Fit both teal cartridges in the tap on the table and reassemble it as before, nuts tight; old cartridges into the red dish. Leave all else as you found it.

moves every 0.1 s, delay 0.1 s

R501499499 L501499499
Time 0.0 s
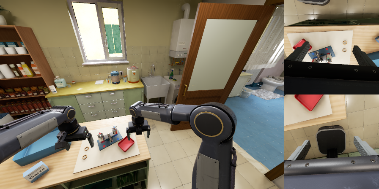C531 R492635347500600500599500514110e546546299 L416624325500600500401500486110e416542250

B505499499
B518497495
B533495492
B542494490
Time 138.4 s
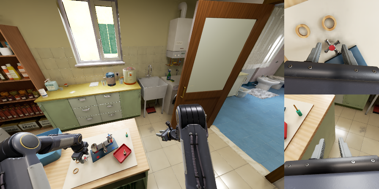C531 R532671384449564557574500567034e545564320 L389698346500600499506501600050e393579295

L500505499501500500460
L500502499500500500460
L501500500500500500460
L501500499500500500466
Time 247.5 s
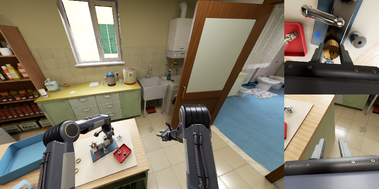C531 R532672384449564557575500566034e548563320 L429685378500600500433500575037e417583314

L501500500500555500500
L501500500500555500500
L501500500501556500500e486512499
L501500500500554500500
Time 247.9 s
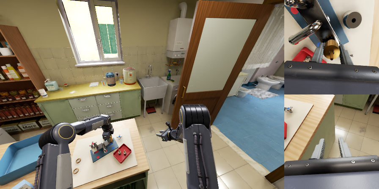C531 R532671384449564557575500566034e548563320 L429685378500600500508500600037e412585313

L501500500500555500500
L501500499500555500500
L501500499500555500500
L501500499500555500500
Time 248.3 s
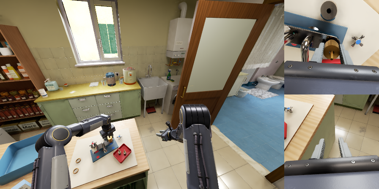C531 R532671384449564557575500566034e548563319 L429685378500600500578500562037e407589312

L501500499500555500500
L500500499500553500500
L500500499500537500500
L500500499500516500500
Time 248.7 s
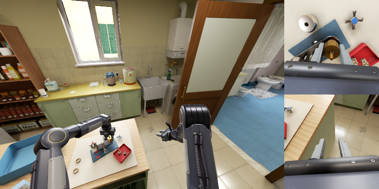C531 R532671384449564557575500566034e548563319 L429685378500600500599500490037e404592312

hold
hold
L500500499500499500513
hold
hold
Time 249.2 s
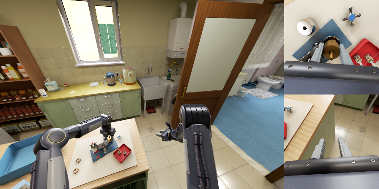C531 R532671384449564557575500566034e548563320 L429685378500600500599500484037e403593312

L500500499500500500500
hold
hold
L500498499500499500500
L500498499500482500500
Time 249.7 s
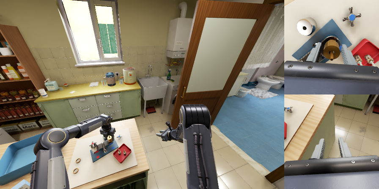C531 R532671384449564557575500566034e548563319 L429685378500600500599500484050e404593312

L500499499500460500500
L500499499500448500500e506496502
L501499499500445500500
L500499499500445500500
